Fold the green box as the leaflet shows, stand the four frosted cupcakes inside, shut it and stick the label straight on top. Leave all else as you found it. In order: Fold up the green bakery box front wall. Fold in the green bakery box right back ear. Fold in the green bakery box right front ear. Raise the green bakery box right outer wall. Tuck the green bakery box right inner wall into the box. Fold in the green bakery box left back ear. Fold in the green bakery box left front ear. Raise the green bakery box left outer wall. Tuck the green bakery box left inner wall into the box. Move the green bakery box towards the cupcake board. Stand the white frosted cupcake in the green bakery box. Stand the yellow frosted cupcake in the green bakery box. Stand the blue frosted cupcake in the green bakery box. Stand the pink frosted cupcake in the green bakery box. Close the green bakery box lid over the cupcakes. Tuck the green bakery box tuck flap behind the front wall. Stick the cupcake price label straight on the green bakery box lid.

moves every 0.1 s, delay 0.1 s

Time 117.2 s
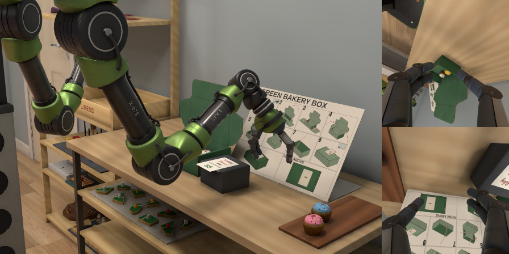C515 R570609588518596521418503557083t500449646i512549647m488550647e486595538 L445591697542585468534518592044t500531646i512470646m488470647e395596635

R543508434
R542513435499501501500
R542518436500501502500
R541522437500501503500
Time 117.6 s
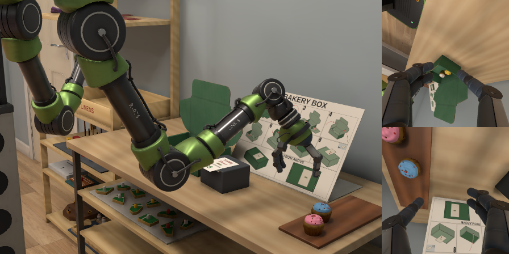C515 R584612567517597519418503557083t500449646i512549647m488550647e491596530 L445591697542585468534518592044t500531646i512470646m488470647e395596635

R539523441500501503500
R527518457
hold
hold
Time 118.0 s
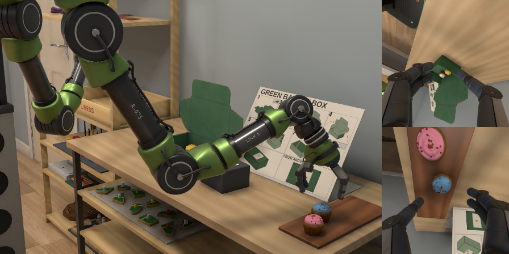C515 R596619550513597520418500558083t500449646i512549647m488550647e496594524 L445591697542585469534517592044t500531646i512470646m488470647e395596635

hold
R500499499
hold
R500506498t500507500i500493500m500493500
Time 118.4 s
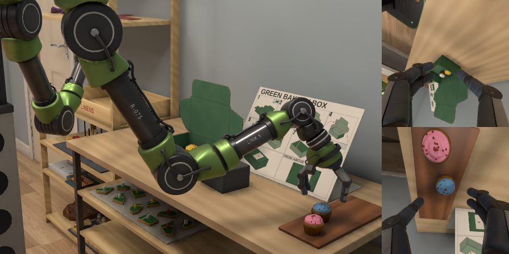C515 R596619548514597519418500558083t500449646i512549647m488550647e497594523 L445591697542585468534518592044t500531646i512470646m488470647e395596635

R498519497t500511500i500489500m500489500
R497530497t500511500i500489500m500489500
R498535498t500511500i500489500m500489500
R499532498i500493500
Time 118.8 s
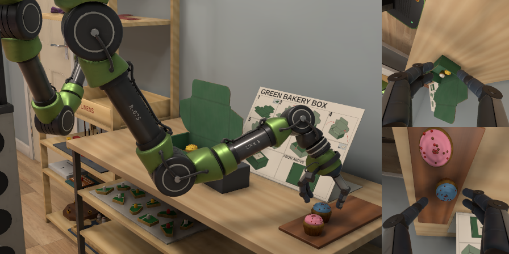C515 R596626548514597519418500558064t500459646i512540647m488540647e495595523 L445591697542585468534518592044t500531646i512470646m488470647e395596635

R499526499t500504499i500497499m500497499
R499517499t500503500i500497500m500497500
Rt500502500m500498500
Rt500505499i500496499m500496499
